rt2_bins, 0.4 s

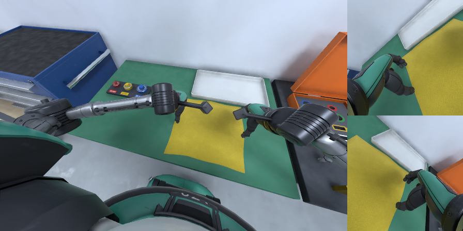R 405 -160 76, 1 0 -100, 100 1 1, 70, tips 15 5 125, 24 89 125, 6 90 125, -10 40 66, -22 39 60. L 408 86 69, 1 -1 -100, -100 -1 -1, 71, tips 15 -4 124, 24 -89 125, 6 -90 126, -10 -40 66, -21 -39 59. Base. Head 16 49. Camera 134 21 467, 52 18 -83, 27 -96 -4

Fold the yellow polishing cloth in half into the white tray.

0 128 132 108 128 128 128 69 128 128 128 128 128 128 128 128 128 128 128 128 128 128 128 122 117 112 128 128 128 67 128 128 128 128 128 128 128 128 128 128 128 128 128 128 128 128 128 128 128 128
